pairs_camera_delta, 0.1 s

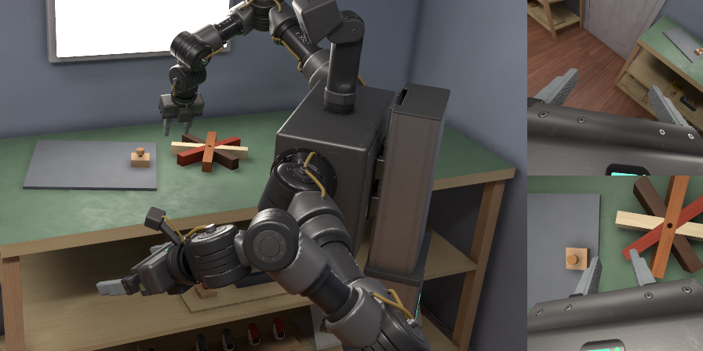R -239 -124 2253, -22 64 74, 93 -10 36, 45. L -208 150 1307, -71 17 68, 59 -40 71, 110. Base. Camera 983, 8 -90 -43

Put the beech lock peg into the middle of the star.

R: position x=-50 y=+2 z=-10 rotation rx=+0.7 ry=-8.9 rz=-4.0 | L: position x=+0 y=+0 z=+0 | base forward=+0 left=+0 turn_left=+0.0
